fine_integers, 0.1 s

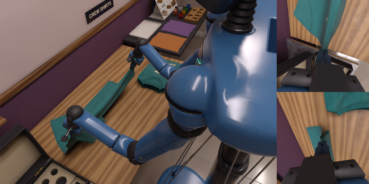R 605 -420 236, 35 -2 -94, -93 4 -35, 4. L 631 199 235, 35 -1 -94, -94 4 -35, 4. Base. Camera 30 598 1144, 33 -63 -70, -90 -44 -3
60533,-41997,23588,-19835,20705,-3783,443,63143,19914,23483,-19883,20728,-3727,448,0,0,0

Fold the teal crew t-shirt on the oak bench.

61470,-42108,24736,-19654,20534,-3989,586,64165,19856,24631,-19723,20551,-4056,0,1,0,0
